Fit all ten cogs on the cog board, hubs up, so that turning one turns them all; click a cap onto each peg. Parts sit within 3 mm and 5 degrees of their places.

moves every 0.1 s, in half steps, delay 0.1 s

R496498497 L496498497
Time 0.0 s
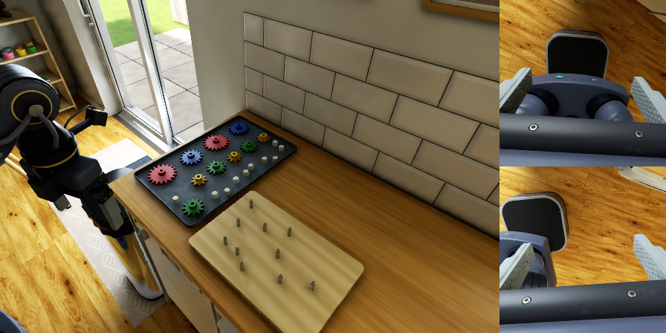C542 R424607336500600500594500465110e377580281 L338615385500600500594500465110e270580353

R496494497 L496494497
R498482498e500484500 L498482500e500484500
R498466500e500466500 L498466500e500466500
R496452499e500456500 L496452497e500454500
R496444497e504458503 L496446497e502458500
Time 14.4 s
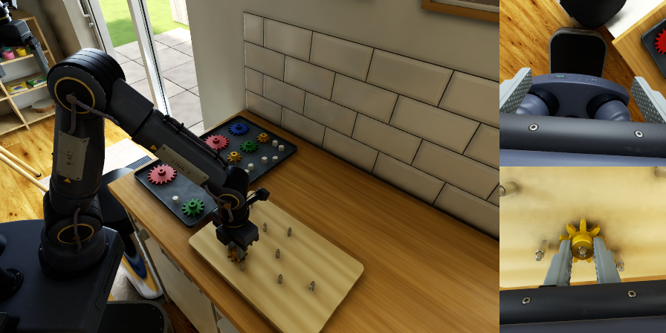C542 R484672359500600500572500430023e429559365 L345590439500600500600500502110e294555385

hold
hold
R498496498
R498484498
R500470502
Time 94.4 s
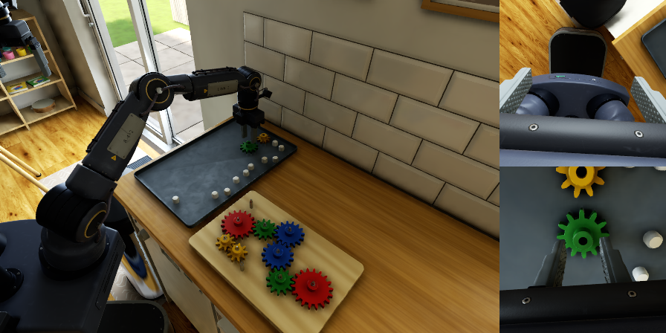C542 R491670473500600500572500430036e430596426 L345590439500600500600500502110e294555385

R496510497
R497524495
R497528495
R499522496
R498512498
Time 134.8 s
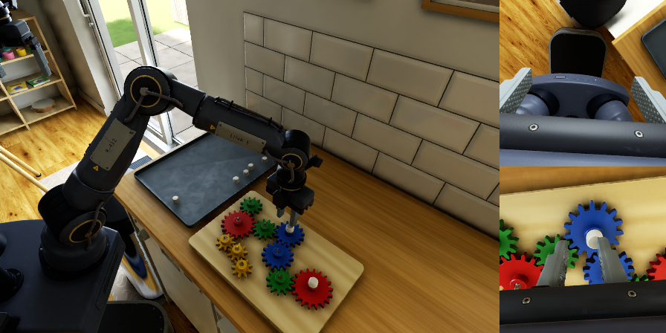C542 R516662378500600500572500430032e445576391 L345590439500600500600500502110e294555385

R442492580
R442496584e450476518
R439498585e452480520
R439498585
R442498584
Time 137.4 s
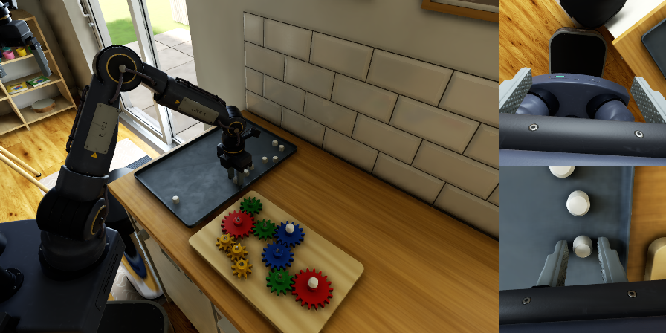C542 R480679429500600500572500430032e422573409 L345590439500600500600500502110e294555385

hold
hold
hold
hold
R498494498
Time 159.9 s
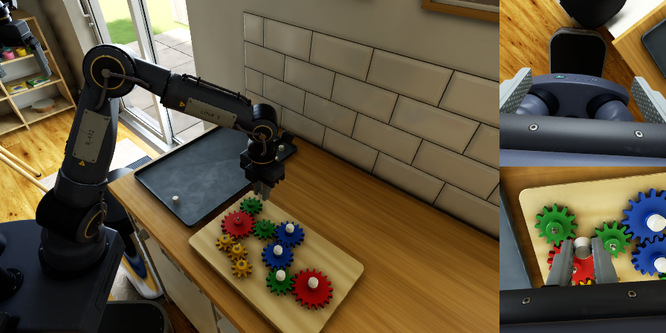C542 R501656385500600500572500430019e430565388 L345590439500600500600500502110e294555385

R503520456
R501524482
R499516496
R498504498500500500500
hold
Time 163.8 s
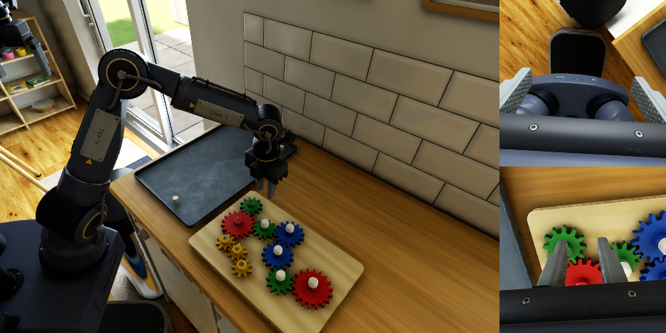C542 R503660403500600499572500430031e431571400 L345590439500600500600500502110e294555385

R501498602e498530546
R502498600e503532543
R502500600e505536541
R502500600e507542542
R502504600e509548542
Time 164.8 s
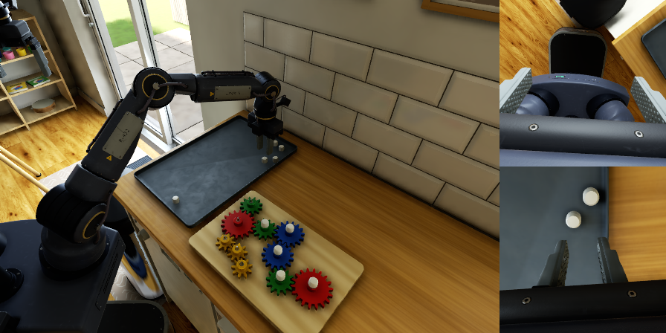C542 R505666451500600499572500430031e435592420 L345590439500600500600500502110e294555385

R499522506e503514507
Re502506502
hold
hold
R496514497
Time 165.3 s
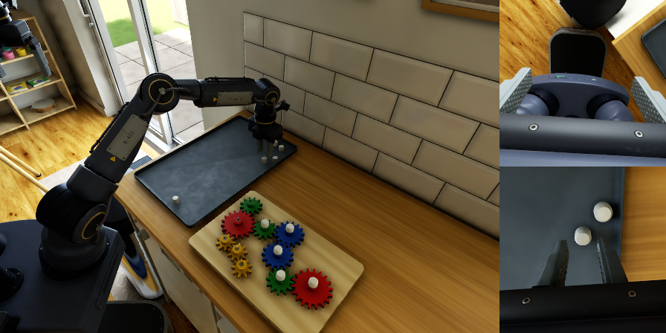C542 R505672454500600499572500430031e436595421 L345590439500600500600500502110e294555385

R497530495
R497536495
R498528498
R498516498
R498506498
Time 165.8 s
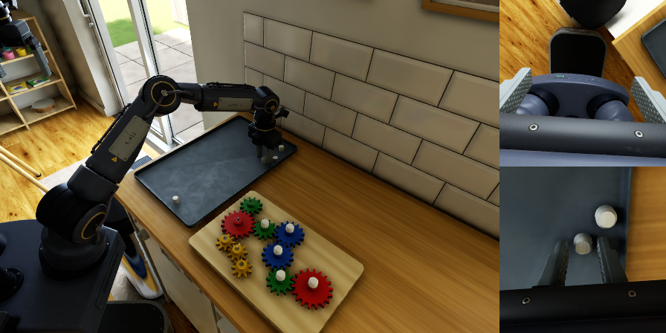C542 R505679454500600500572500430031e436598423 L345590439500600500600500502110e294555385

hold
R498498500502500500468
hold
hold
hold
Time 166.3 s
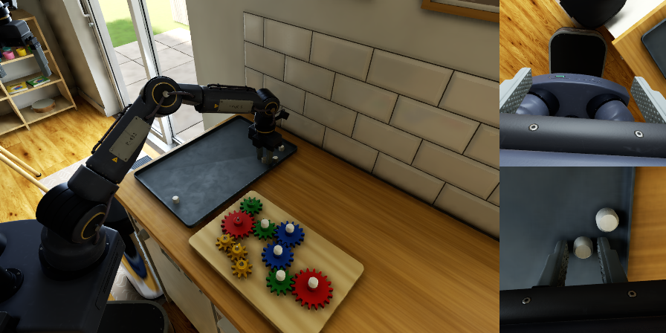C542 R505680454499600500572501430029e437598422 L345590439500600500600500502110e294555385

hold
hold
R496494497
R496484497
R499468496
R497452493
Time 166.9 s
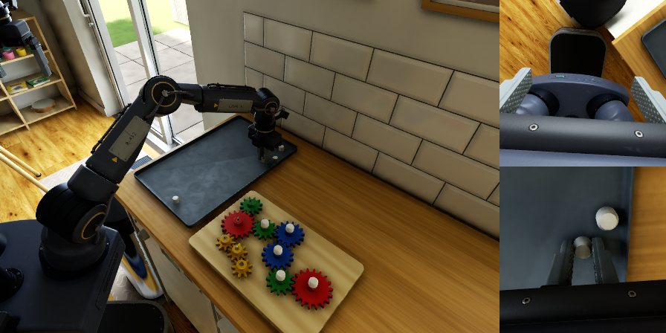C542 R504678454500600500572501430020e436596422 L345590439500600500600500502110e294555385

R496444489
R495452483
R495464479e491484494
R496480485e492494501
Re498500502
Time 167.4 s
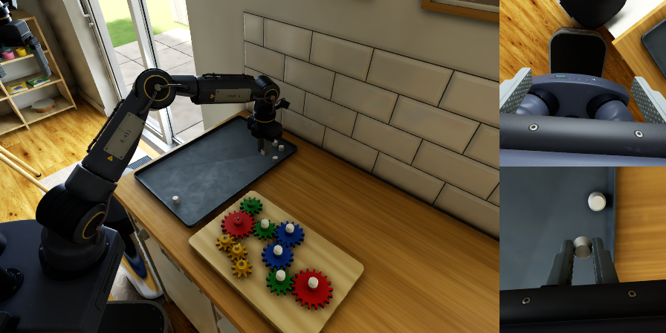C542 R504667451500600500572501430020e434591419 L345590439500600500600500502110e294555385

hold
hold
R495478491
R493460481
R489452456
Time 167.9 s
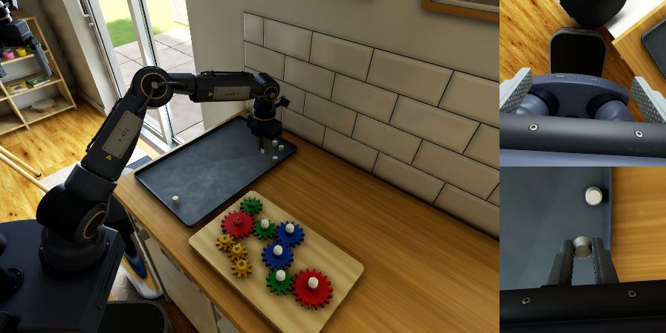C542 R504664450500600500572501430020e434590419 L345590440500600500600500502110e294555385

R484456428
R481466408
R477476397498500500500
R476488391
R476494391e480454450
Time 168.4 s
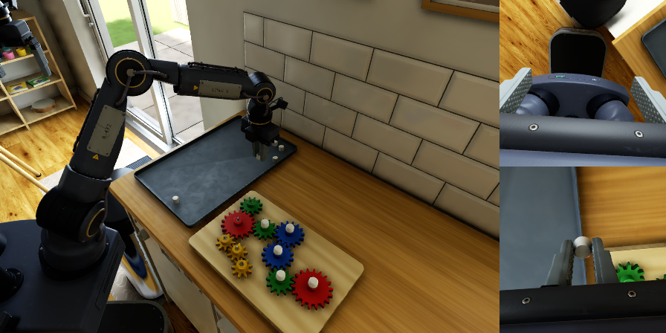C542 R499655428500600500572500430020e428575408 L345590439500600500600500502110e294555385

R475498392e482460448
R475500392e485462445
R477504405e490470450
R481510422e496480461
R489518454e503494484
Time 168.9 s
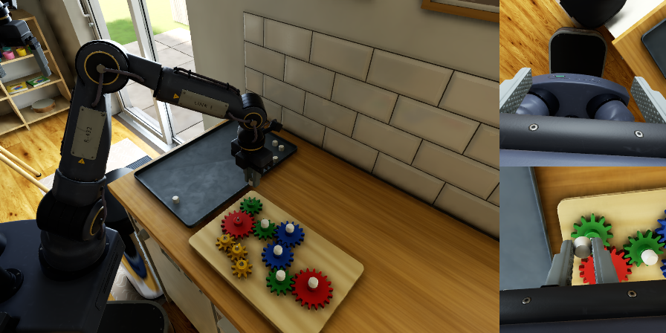C542 R493657400500600500572500430020e424563392 L345590439500600500600500502110e294555385

R495524479
R497516495
hold
hold
hold
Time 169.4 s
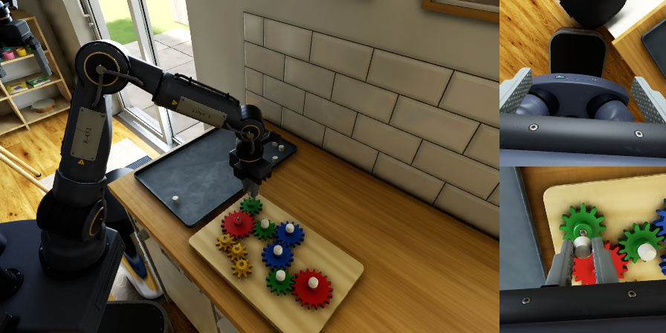C542 R493660398500600500572500430020e425563392 L345590439500600500600500502110e294555385

R500512498
R500526498
R498530498
R498522498
R498516498
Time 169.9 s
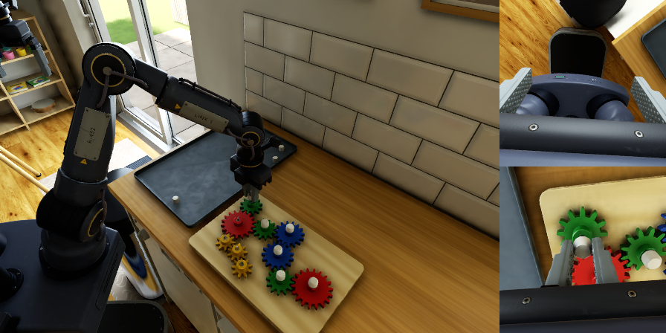C542 R493665398500600500572500430020e426565394 L345590439500600500600500501110e294555385

R498516498
R498516498
R498516498
hold
R498508498
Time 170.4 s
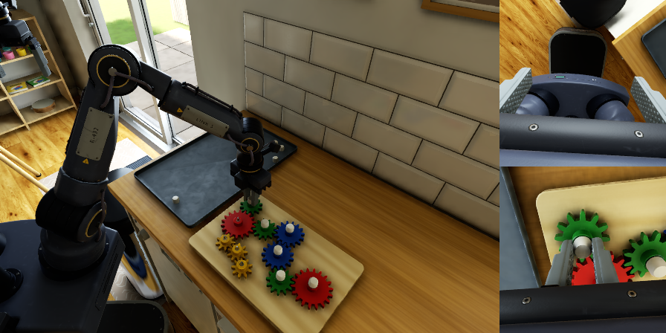C542 R493669398500600500572500430020e428567396 L345590439500600500600500502110e294555385

hold
hold
R498502498
R498496498
R498494498
hold
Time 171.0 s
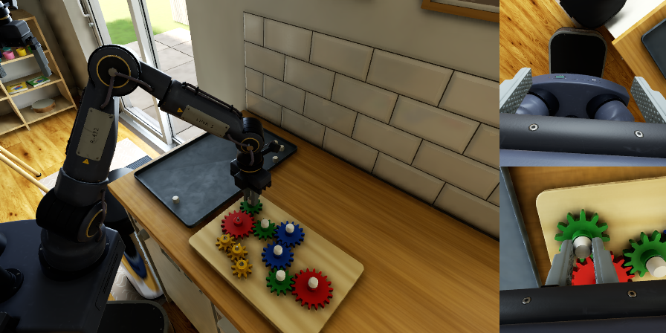C542 R493669398500600500572500430020e428567396 L345590440500600500600500502110e294555385

hold
R498494498500500500514
R498494498500500500512
hold
hold
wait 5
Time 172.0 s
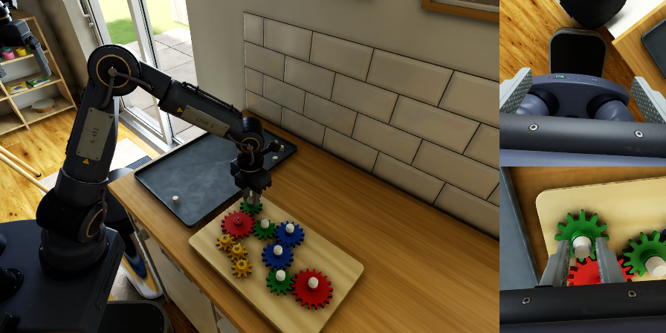C542 R493668398500600500572500430032e428566395 L345590439500600500600500502110e294555385

hold
R498492498
R496478497
R488458496
R475442494e465468466
R463444490e462464449
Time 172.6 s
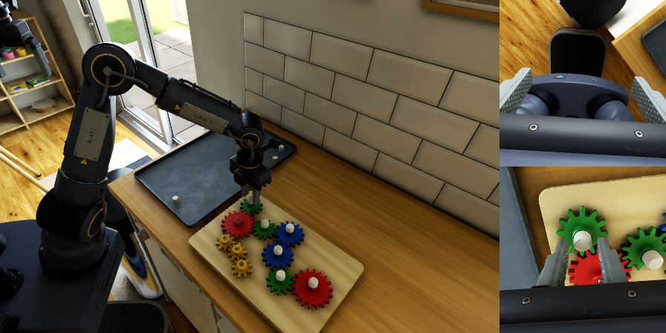C542 R492662397500600500572500430032e424562390 L345590439500600500600500502110e294555385

R457462489e468466438
R457478491
R457482493
R455484492e467484466
R440488494e442488509
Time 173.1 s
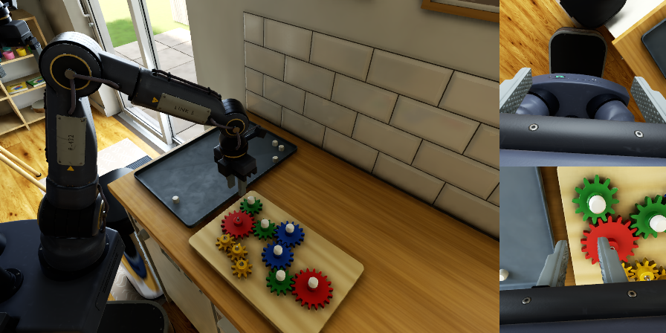C542 R482654396500600500572500430032e416555376 L345590439500600500600500502110e294555385

R423490497
R413492502
R404496506
R398502516
R396510527
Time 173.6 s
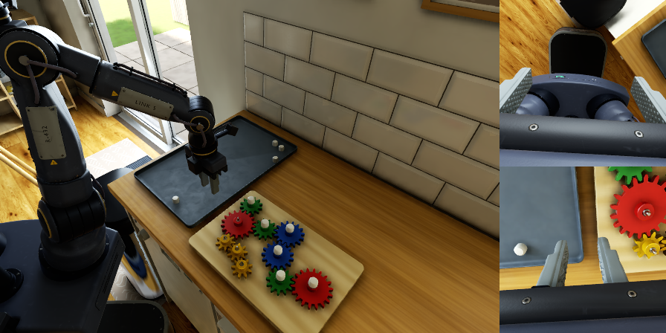C542 R460653396500600500572500430032e391555385 L345590439500600500600500502110e294555385

R403520535
R413536538
R427550537
R447562528
R469560517502500500500
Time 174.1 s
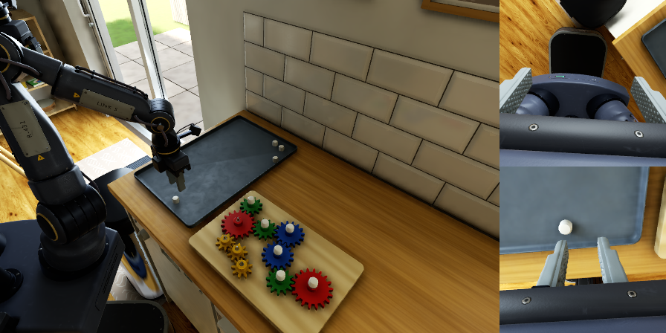C542 R437662406500600499572499430032e377557389 L345590439500600500600500501110e294555385

R484548510
R493530503
R498514500
hold
hold
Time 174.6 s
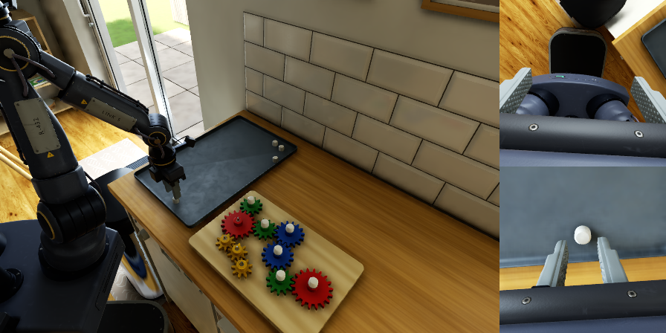C542 R434672408500600500572500430032e382557391 L345590439500600500600500501110e294555385

R498514498
R498530498
R500536498
R500528498
R498516498
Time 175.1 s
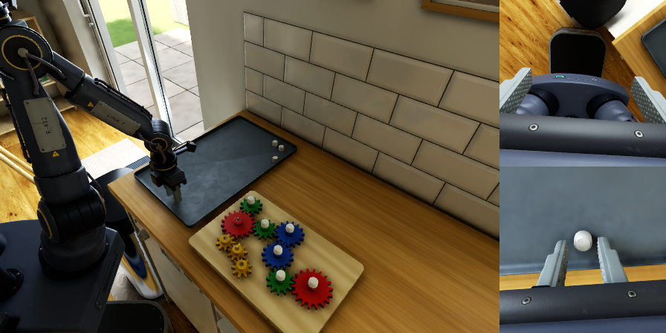C542 R434678408500600500572500430032e388558394 L345590439500600500600500502110e294555385

R498506498
hold
hold
R498500498500500500468
hold
hold
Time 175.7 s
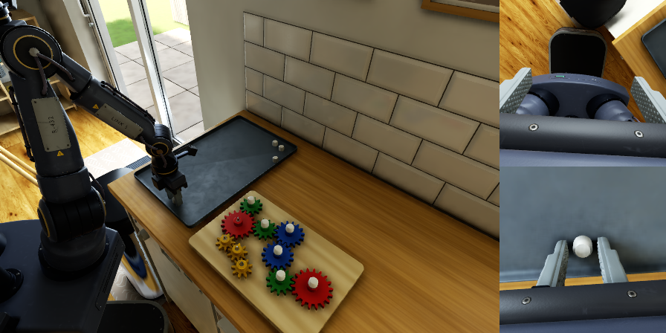C542 R434679408500600500572500430032e389558394 L345590439500600500600500502110e294555385

hold
hold
hold
R500496500
R500484500
R500470498
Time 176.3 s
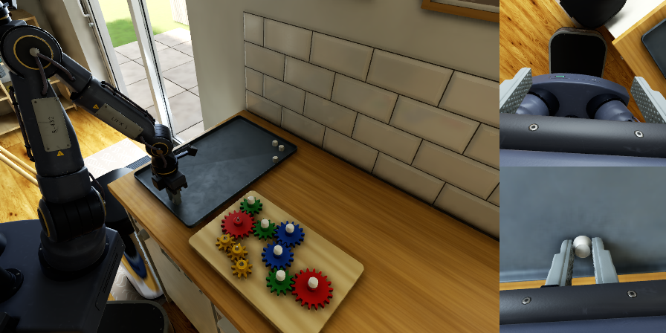C542 R434679408500600500572500430020e388558394 L345590439500600500600500502110e294555385

R501454494
R504446490
R509452485
R511466484
R508482489
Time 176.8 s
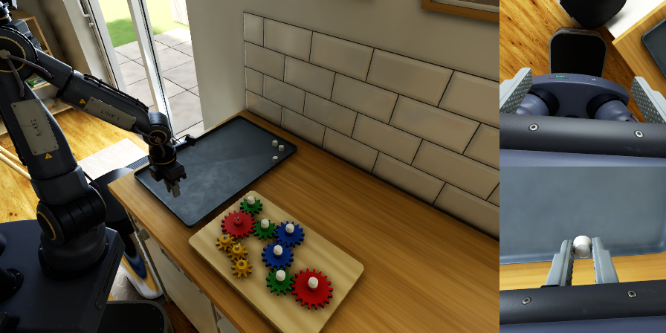C542 R436668406500600500572500430020e381556388 L345590439500600500600500502110e294555385

hold
hold
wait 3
R500500498
hold
hold
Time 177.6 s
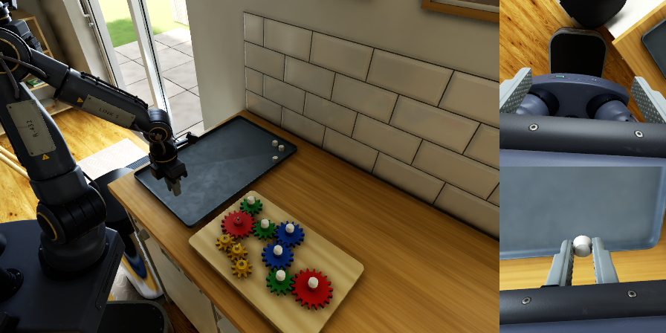C542 R437667405500600500572500430020e381556388 L345590439500600500600500502110e294555385

hold
R503480492
R509462483
R526452466
R543456446
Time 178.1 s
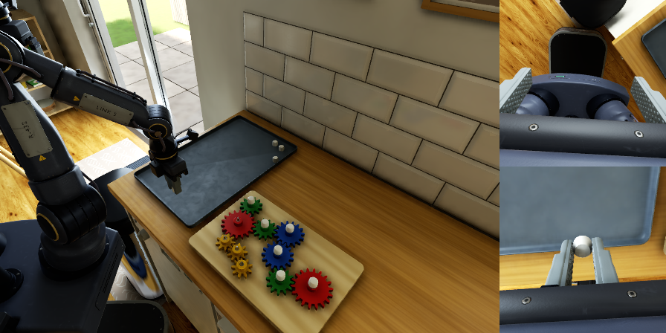C542 R438662403500600500572500430020e378556386 L345590439500600500600500502110e294555385

R560468429
R568480420
R571488414
R571496414e568494495
R571500414e572502508
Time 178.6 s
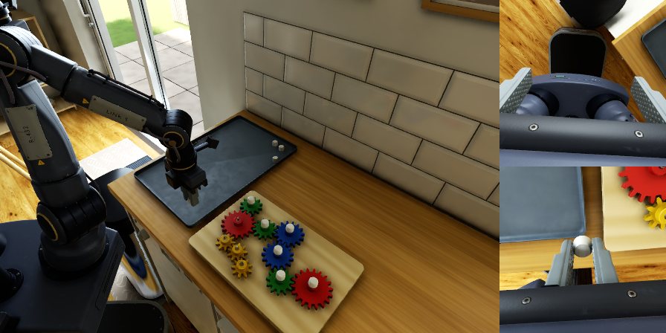C542 R456655384499600501572501430020e389554382 L345590439500600500600500502110e294555385

R571500416e576506509
R569498416e577508499
R571498414e580504473
R571500414e576504446
R571500416e568504422
